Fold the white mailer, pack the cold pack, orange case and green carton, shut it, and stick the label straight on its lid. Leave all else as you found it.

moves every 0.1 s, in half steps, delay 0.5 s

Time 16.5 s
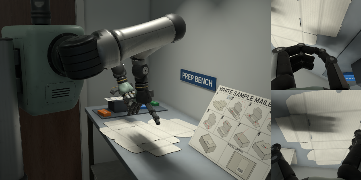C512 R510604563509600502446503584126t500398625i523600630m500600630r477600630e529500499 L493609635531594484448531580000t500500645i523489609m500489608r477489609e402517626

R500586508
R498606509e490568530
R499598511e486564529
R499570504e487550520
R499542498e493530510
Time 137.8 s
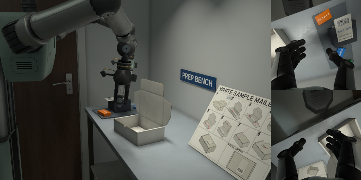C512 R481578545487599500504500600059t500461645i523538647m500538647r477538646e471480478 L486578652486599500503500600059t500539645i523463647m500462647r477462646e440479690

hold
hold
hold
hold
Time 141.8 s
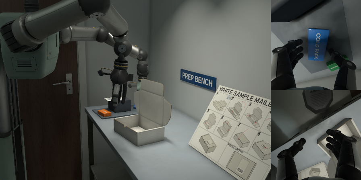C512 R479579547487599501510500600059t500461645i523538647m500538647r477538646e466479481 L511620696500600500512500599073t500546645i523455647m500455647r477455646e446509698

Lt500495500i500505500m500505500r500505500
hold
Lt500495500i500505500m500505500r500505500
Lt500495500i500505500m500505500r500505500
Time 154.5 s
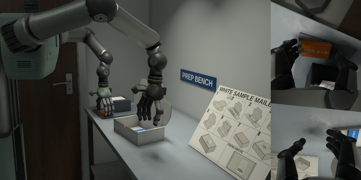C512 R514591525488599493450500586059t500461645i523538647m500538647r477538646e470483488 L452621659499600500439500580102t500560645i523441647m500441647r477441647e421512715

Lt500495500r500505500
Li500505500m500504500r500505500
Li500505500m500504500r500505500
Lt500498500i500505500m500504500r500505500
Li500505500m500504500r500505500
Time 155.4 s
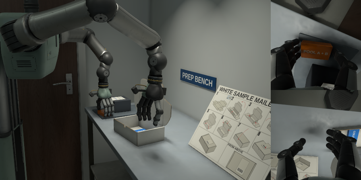C512 R514591525488599493450500586059t500461645i523538647m500538647r477538646e470483488 L452621659500600500440500580091t500555645i523449647m500447647r477449646e422512714

Lt500501500i500501500m500504500
Li500499500m500505500
Li500499500r500499500
Lt500492500i500503500m500501500r500501499
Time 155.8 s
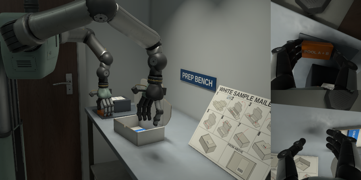C512 R514591525488599493450500586059t500461645i523538647m500538647r477538646e470483488 L452621659499600500439500580084t500554645i523454647m500452647r477453646e422512714

Lt500486500i500506500m500503500r500504500
Lt500482500i500508500m500506500r500507500
Lm500508500
Li500509500m500509500r500508500
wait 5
L499498496
L498498494
hold
hold
L498484499
L499466498
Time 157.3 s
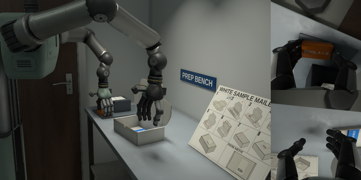C512 R514591525488599493450500586059t500461645i523538647m500538647r477538646e470483488 L452621659500600500439500580080t500552645i523455647m500454647r477453647e422512714

L504436493
L512416484
L534424461500504500500e544464479
L554444436500506500500e583466457
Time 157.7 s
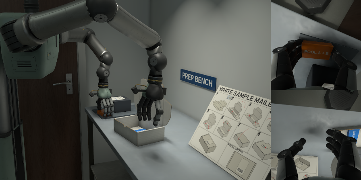C512 R514591524488599493450500586059t500461645i523538647m500538647r477538646e470483488 L452621659499600500439500580080t500552645i523455647m500454647r477453647e422511714

L565464425500506500500e597472440
L572474419500506500500
L570486417500506500500
L565492414500506500500
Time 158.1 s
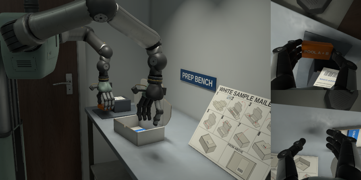C512 R514591525488599493450500586059t500461645i523538647m500538647r477538646e470483488 L456605655500600499440501580080t500552645i523455647m500454647r477453647e424505713

L560498414
L557498410499504498500
L555498409e563486411
L554498407e559476402
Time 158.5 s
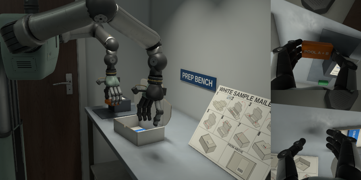C512 R514591524488599493450500586059t500461645i523538647m500538647r477538646e470483488 L472600638500600500444500583080t500552645i523455647m500454647r477453647e444501700

L555498409499502498500e549484404
L553498410e542500402
L552498408500502500500e537506404
L553498410500502500500e530506397
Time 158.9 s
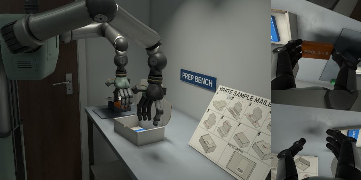C512 R514591524488599493450500586059t500461645i523538647m500538647r477538646e470483488 L483599621500600500446500584080t500552645i523455647m500454647r477453647e460499681

L553498410499502498500
L550498415498502499500
L529498448
L508498485
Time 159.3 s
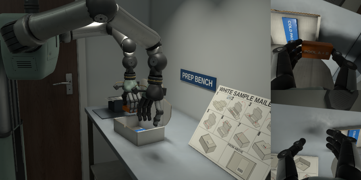C512 R514591524488599493450500586059t500461645i523538647m500538647r477538646e470483488 L496599601500600500447500585080t500552645i523455647m500454647r477453647e469498660

L499498504499500498500
hold
L497504503
L505534503
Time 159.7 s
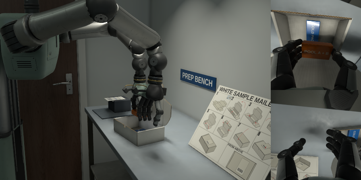C512 R514591524488599493450500586059t500461645i523538647m500538647r477538646e470483488 L507600582499600500449500586080t500552645i523455647m500454647r477453647e473499641

L512564505
L507572504
L501560502499500498500
L497538503
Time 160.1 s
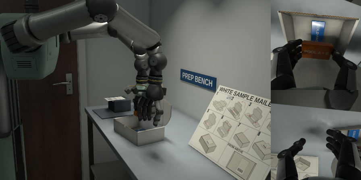C512 R514591524488599493450500586059t500461645i523538647m500538647r477538646e470483488 L507600582500600500449500586080t500552645i523455647m500454647r477453647e473500641

L497520503
L496510501
L496510501t500488500i500507500m500507500r500505500
Lt500496500i500502500m500502500r500502500
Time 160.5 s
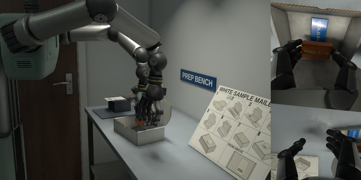C512 R514591524488599493450500586059t500461645i523538647m500538647r477538646e470483488 L509613582500600500449500586080t500552645i523455647m500454647r477453647e473509638

Lt500501500i500499500m500499500r500499500
hold
Lt500501500i500499500m500499500r500499500
Li500499500m500499500r500499500
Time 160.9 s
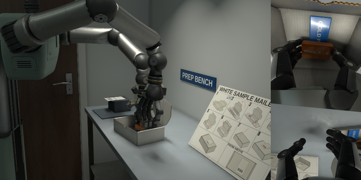C512 R514591524488599493450500586059t500461645i523538647m500538647r477538646e470483488 L509617582500600500449500586080t500552645i523455647m500454647r477453647e473511638

Lt500503500i500497500m500497500r500497500
Lt500505500i500493500m500494500r500494500
Lt500503500r500495500
Lt500501500
Lt500499500
hold
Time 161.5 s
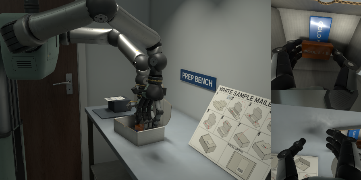C512 R514591524488599493450500586059t500461645i523538647m500538647r477538646e470483488 L509618582501600500449500586085t500555645i523453647m500452647r477451647e473512638

L499492502t500499500
L499454502e502468501
L495416506e500442513
L484408523501500498500
L468428547
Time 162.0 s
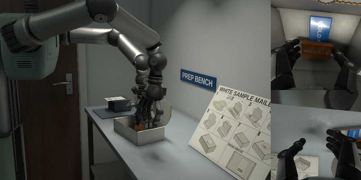C512 R514591524488599493450500586059t500461645i523538647m500538647r477538646e470483488 L509618582501600500449501586092t500556645i523447647m500447647r477446647e473512638

L454454572501500498500
L446480587503500497500
L443494592503500497500
L441494592503500497500e469484586
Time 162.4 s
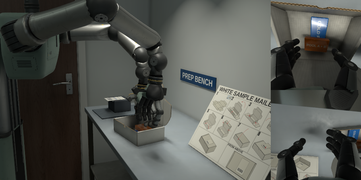C512 R514591524488599493450500586059t500461645i523538647m500538647r477538646e470483488 L508604584501600500449501586091t500556645i523447647m500447647r477446647e473502642

L441494592503500497500
L443492590503500497500
L441494590503500497500
L445494591503500495500
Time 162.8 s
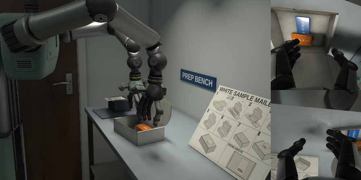C512 R514591524488599493450500586059t500461645i523538647m500538647r477538646e470483488 L496598604504600502449501586091t500556645i523447647m500447647r477446647e469497662

L468494597505500494500e443496577
L494496600505500496500e444498566
L522498598503500497500e446498557
L542498594503500495500
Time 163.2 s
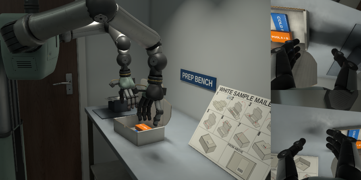C512 R514591524488599493450500586059t500461645i523538647m500538647r477538646e470483488 L485597621507600503449501586091t500556645i523447647m500447647r477446647e459495681

L551498589505500494500
L551498589505500494500
L552498591503498495500
L552498591503498495500e480504516
